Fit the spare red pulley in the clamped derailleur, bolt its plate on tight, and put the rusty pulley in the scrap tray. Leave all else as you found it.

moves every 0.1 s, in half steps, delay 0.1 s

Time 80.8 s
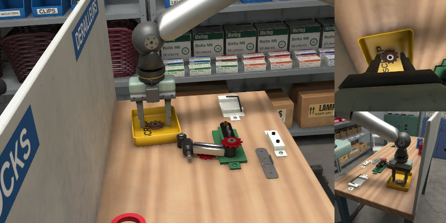C527 R483632489500600500600500504055e567541502

R500466500500500500490
R503446497
R510434491500502500484
R527438476500508500500e527452499
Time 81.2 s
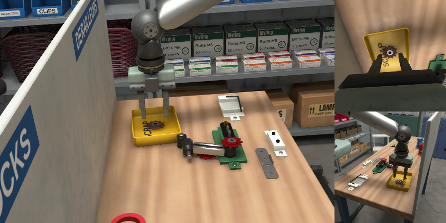C527 R484621488500600500600500503030e569535502

R543452460500512500484e533446500
R560474445500518500500
R572492435500522500487
R577498430499524498500
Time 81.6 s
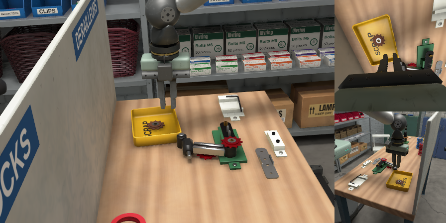C527 R497615476499600500600501490000e577521500

R577502430499524498500
R570512438500522500500
R559526449500516500500
R538544463498510499500
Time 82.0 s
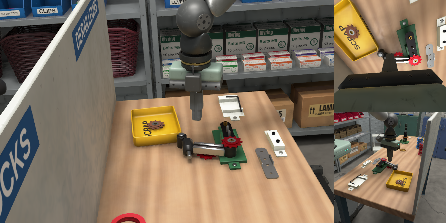C527 R512617463499600501597501474000e583512493

R520554480498506499500
R509546494
R501530498
R500516500
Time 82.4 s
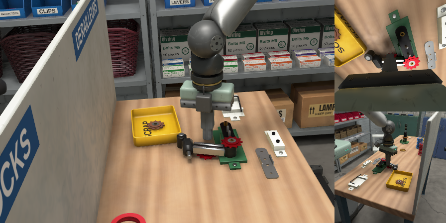C527 R515627460500600500596500472000e580515493

hold
R500500500
hold
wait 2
R499510498
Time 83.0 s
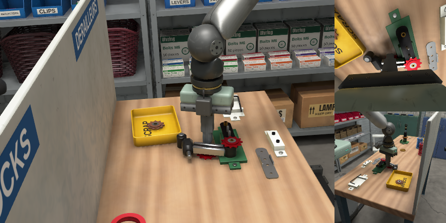C527 R514628460500600500596500472000e580515493

R499520496
R499520496
R499514496
R499508498
